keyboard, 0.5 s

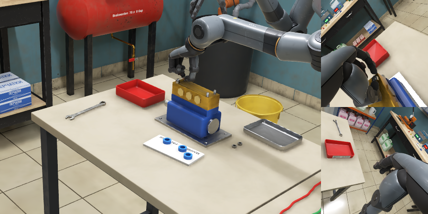R 208 524 1915, 0 100 0, -100 0 3, 96, tips 17 -13 122, 29 106 123, 6 107 125, -18 107 121. L 109 644 1579, 1 100 -1, 62 -2 -79, 6, tips 17 -30 108, 25 -62 109, 6 -44 74, -13 -40 66. Base. Camera 787, 2 43 90, 100 -5 0

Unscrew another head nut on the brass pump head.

L> w2 e35 x6 thumb 1 -8 -5 index -1 11 -7 middle 0 0 -3 ring 0 0 -3
